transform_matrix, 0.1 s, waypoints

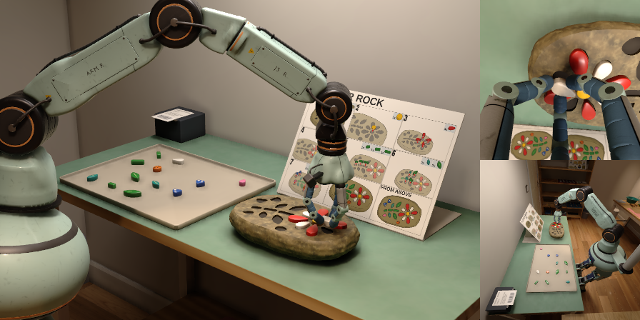R 376 -477 91, 0 0 -100, 39 92 0, 18, tips 0 -17 147, 15 8 147, -15 9 147. Base. Camera -817 -1281 753, 70 62 -35, 66 -75 0
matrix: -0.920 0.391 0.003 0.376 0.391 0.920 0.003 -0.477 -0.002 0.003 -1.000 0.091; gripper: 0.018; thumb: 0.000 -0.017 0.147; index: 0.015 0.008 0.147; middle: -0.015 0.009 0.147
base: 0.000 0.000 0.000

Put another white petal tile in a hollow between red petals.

matrix: -0.920 0.392 0.003 0.375 0.392 0.920 0.002 -0.477 -0.002 0.003 -1.000 0.084; gripper: 0.004; thumb: 0.000 -0.014 0.145; index: 0.011 0.007 0.145; middle: -0.010 0.006 0.144
